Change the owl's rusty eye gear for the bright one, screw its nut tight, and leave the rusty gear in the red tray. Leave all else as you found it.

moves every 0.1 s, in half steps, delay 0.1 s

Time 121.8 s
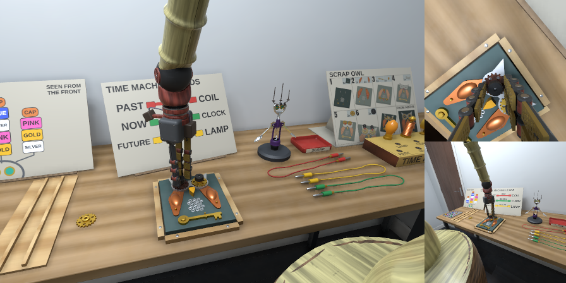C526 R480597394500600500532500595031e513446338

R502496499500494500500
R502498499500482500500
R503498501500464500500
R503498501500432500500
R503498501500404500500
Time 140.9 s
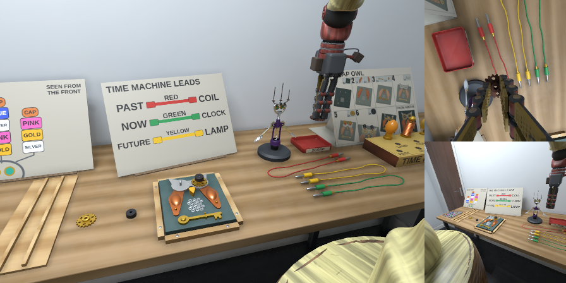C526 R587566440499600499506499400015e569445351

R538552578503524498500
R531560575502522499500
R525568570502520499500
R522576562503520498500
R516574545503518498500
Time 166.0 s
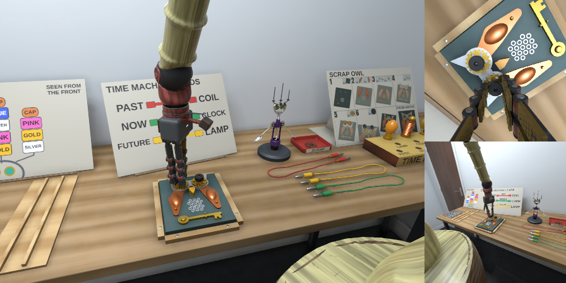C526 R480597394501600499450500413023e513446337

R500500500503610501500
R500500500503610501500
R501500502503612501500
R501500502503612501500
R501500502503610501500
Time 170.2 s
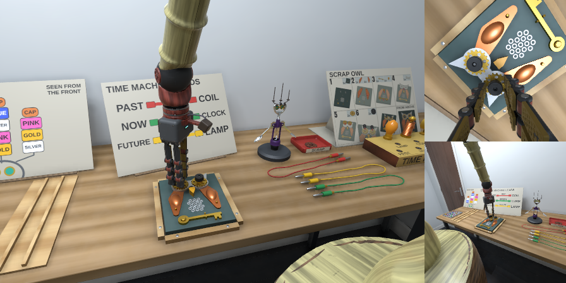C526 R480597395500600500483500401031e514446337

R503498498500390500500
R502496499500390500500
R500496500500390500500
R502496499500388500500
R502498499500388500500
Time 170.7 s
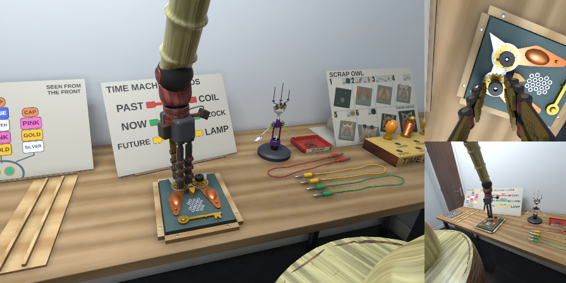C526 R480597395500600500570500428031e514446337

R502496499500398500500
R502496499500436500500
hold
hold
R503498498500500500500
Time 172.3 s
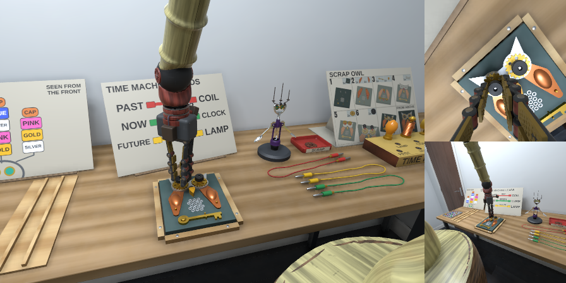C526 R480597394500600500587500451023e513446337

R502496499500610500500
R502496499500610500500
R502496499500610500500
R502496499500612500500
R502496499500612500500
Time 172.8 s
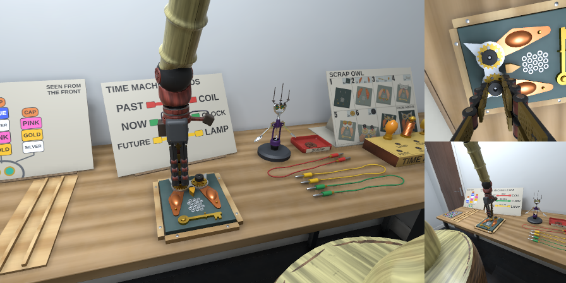C526 R480597394500600500503500400023e514446337

R502496499502610499500
R502496499502610499500
R502496499501612502500
R502496499501612502500
R502496499502610499500
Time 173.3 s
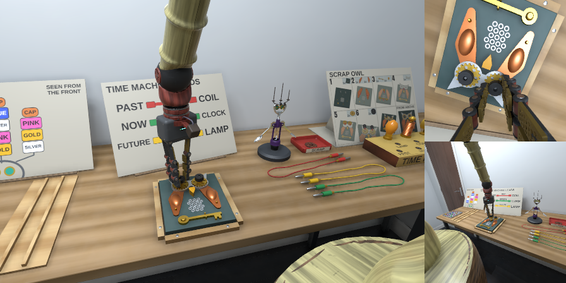C526 R480597394500600500415500448023e514446337

R502496499502610499500
R502496499500610500500
R502496499500610500500
R502496499502612499500
R502496499502612499500
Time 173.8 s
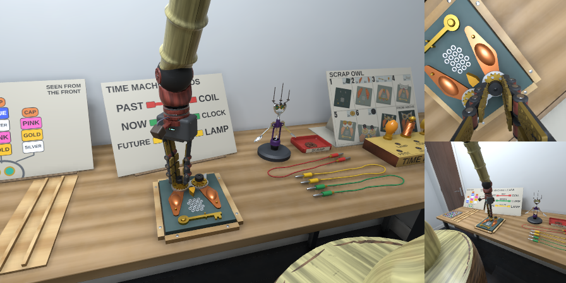C526 R480598394500600500412500547023e514446337

R502496499500610500500
R502496499501610502500
R502496499502612499500
R502496499500612500500
R503496501501610502500
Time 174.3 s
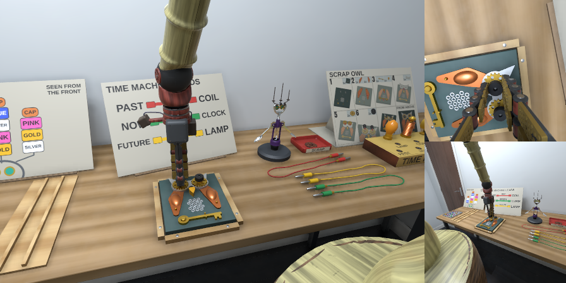C526 R480598394500600500508500600023e513446337

R503496501501602502500
R503496501500564500500
R503494501502524499500
hold
hold
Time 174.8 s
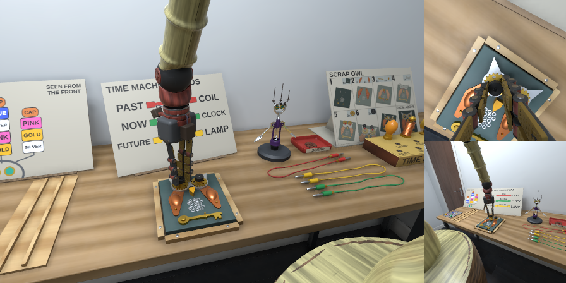C526 R480598394500600500563500578023e514446337

R503494501500498500510
R503494501500498500508
R503494501502496499500
R503496501502494499500
R503496501500482500500
R502498499500464500500
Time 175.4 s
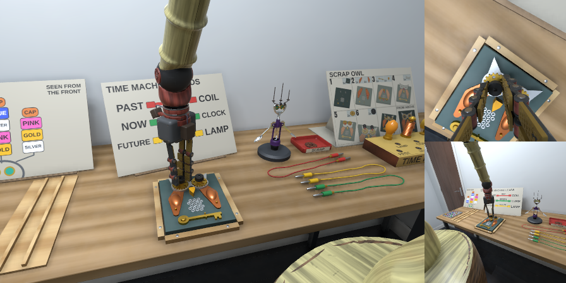C526 R480597395500600500560500580027e514446337

R502498496500432500500
R502498496500404500500
R502496499500392500500
R502498499500388500500
R502498499500388500500
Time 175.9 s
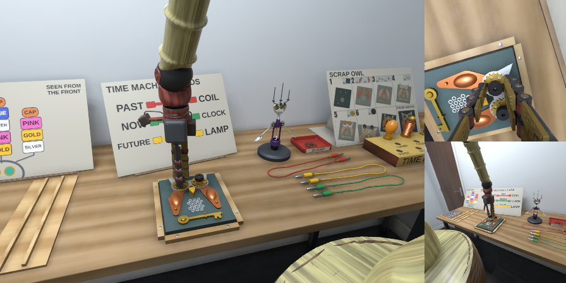C526 R480597394500600500486500599031e513446337

R503498498500390500500
R504496499500390500500
R503496501500390500500
R502496499500390500500
R502498499500388500500
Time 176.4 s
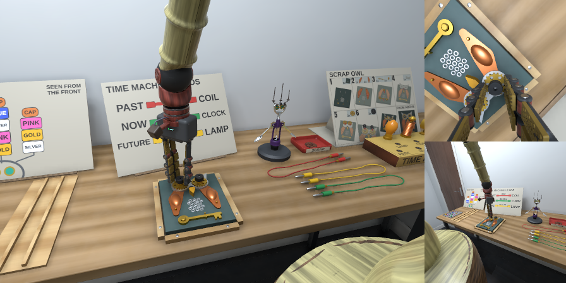C526 R480598394500600500404500527031e514446337

R502498499500388500500
R502496499499390498500
R502496499499390498500
R502496499500390500500
R503498498500390500500
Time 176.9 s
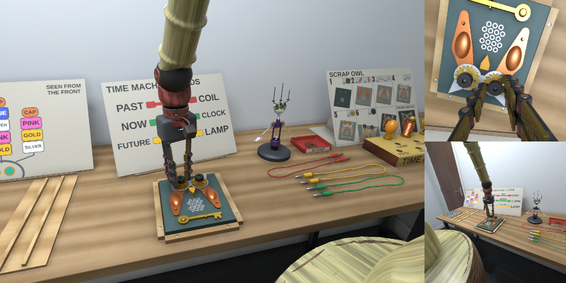C526 R480598394500600500422500438031e513446337

R502496499500390500500
R502496499500388500500
R503496501500388500500
R503498501500390500500
R502498499500390500500
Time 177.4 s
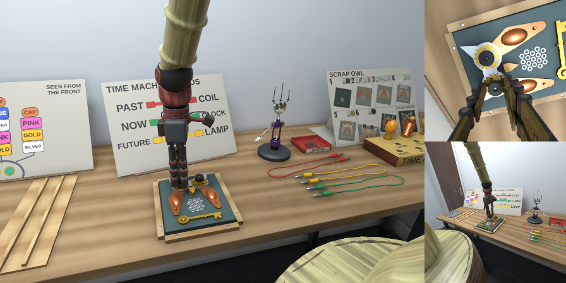C526 R480598394500600500515500401031e513446337

R502496499500390500500
R502496499500390500500
R502496499500390500500
R502498499500396500500
R502498499500436500500
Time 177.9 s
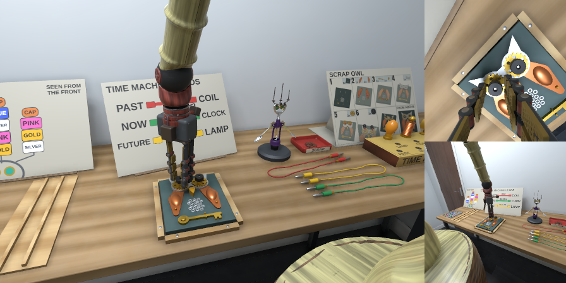C526 R480598395500600500596500471031e513446337

R502496499500478500500
hold
hold
R503498498
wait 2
R503496498
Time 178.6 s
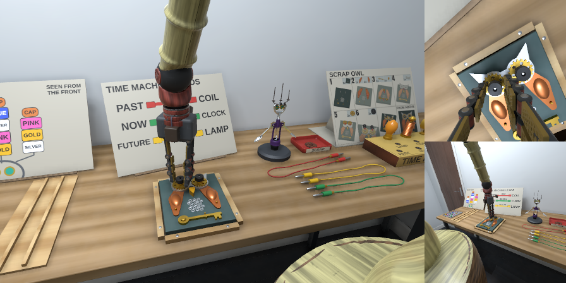C526 R480598394500600500598500480031e513446337

hold
hold
R502498499
hold
R502498499500500500485
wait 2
R502496499500502500500
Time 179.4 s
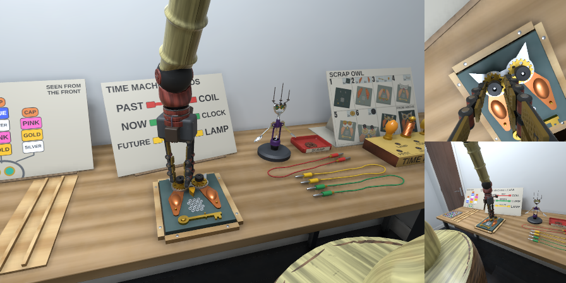C526 R480598394500600500598500480031e513446337

R502496499500512500500
R502496499500526500500
R503496498500552500500
R503496498500584500500
R505496497500604500500
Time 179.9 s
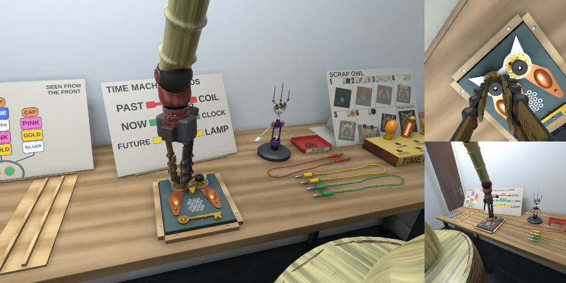C526 R480598394500600500588500452024e513446337

R505496497501610502490
R505496497500612500500
R505496497500612500500
R505496497500612500500
R505496497500612500500
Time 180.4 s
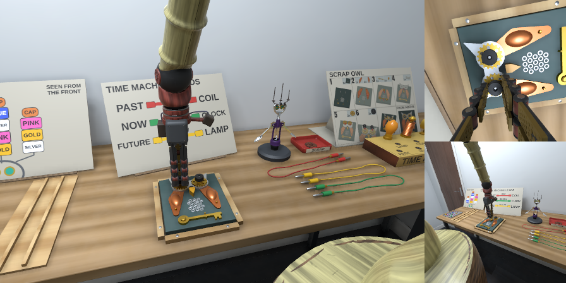C526 R480598394500600500503500400024e514446337

R505496497500612500500
R505496497500610500500
R505496497500610500500
R505496497500612500500
R504496495500612500500
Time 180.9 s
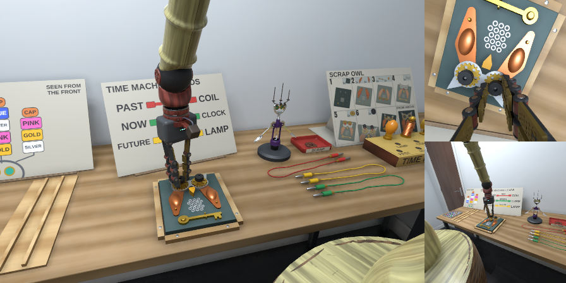C526 R480598395500600500415500447023e514446337

R504496495500612500500
R504496495500612500500
R504496495500610500500
R502496496501610502500
R502496496501612502500
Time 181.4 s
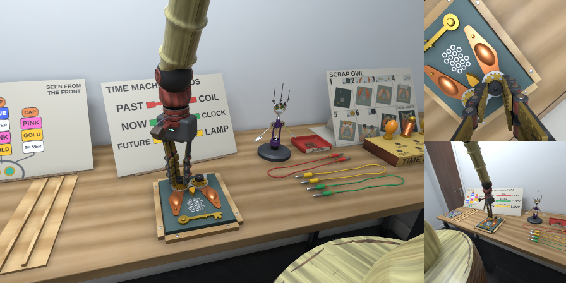C526 R480598394500600500412500547023e514446337

R502496496500612500500
R503496498501612502500
R503496498501612502500
R503494498501610502500
R503494498501610502500
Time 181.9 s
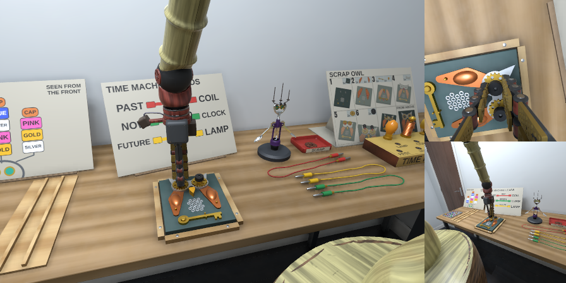C526 R480598394500600500497500600023e514446337

R503494498500612500500
R503494498500588500500
R503494498500542500500
hold
hold
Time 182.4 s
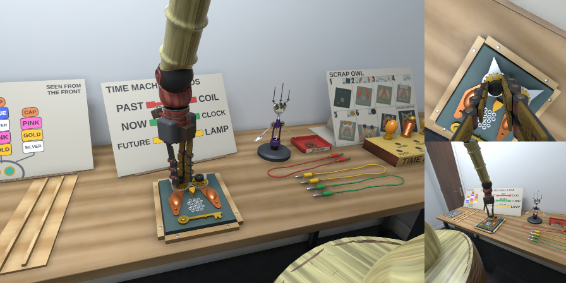C526 R480598394500600500562500578023e514446337

R503494498500500500510
R503494498500498500508
hold
R503494498500494500500
R503496498500480500500
R500498500500462500500
R500500500500432500500
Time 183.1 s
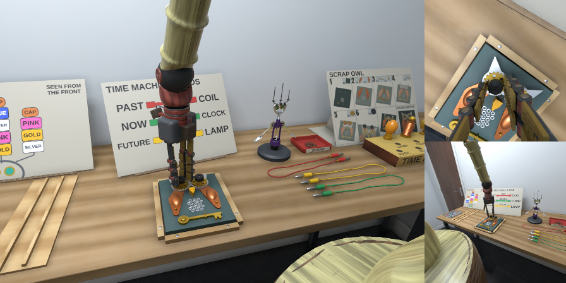C526 R480598394500600500557500582031e514446337

R500498500500406500500
R502496499500394500500
R502496499500392500500
R503496498500392500500
R504498499500392500500
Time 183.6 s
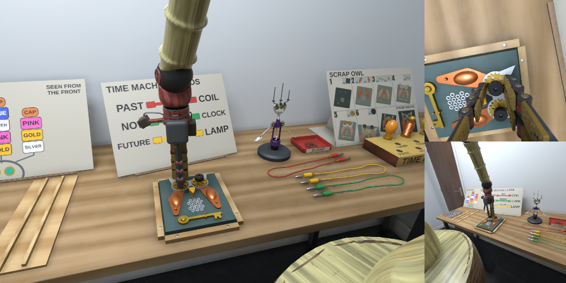C526 R480598394500600500477500597031e513446337

R503498501500390500500
R502496499500390500500
R502496499500392500500
R502496499500392500500
R502498499500392500500
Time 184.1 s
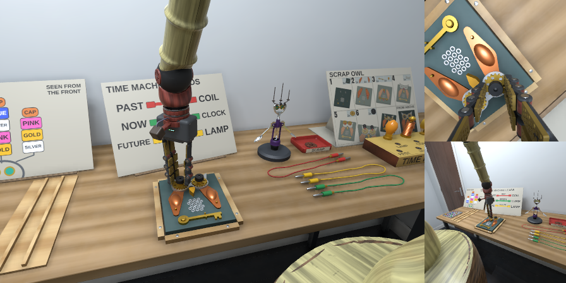C526 R480598394500600500405500530031e514446337

R502496499500392500500
R503496498500390500500
R502496499500390500500
R502498499499392498500
R502498499499392498500
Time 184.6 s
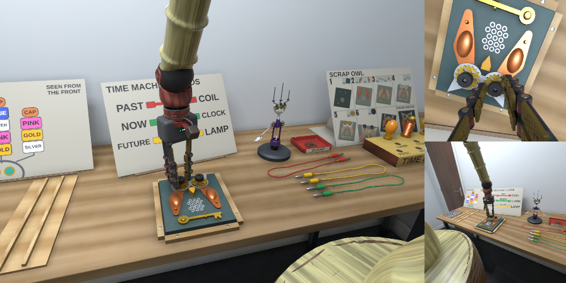C526 R480598394500600500425500434031e514446337

R503498501500392500500
R503496501501390502500
R502496499500390500500
R502496499500392500500
R502496499500392500500
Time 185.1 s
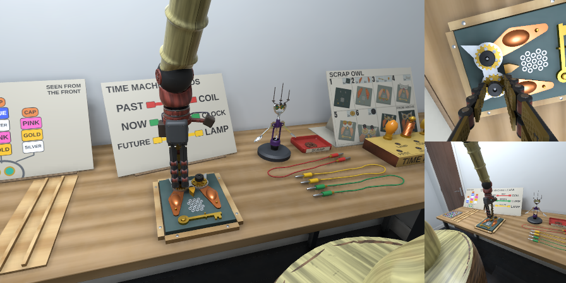C526 R480598394500600500519500402031e513446337

R502496499500392500500
R502496499500392500500
R502498499500390500500
R502498499500390500500
R502496499500400500500
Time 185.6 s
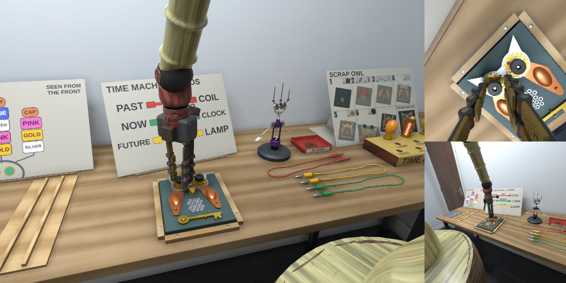C526 R480598394500600500594500465031e513446337

R502496499500438500500
R503496498500478500500
hold
hold
hold
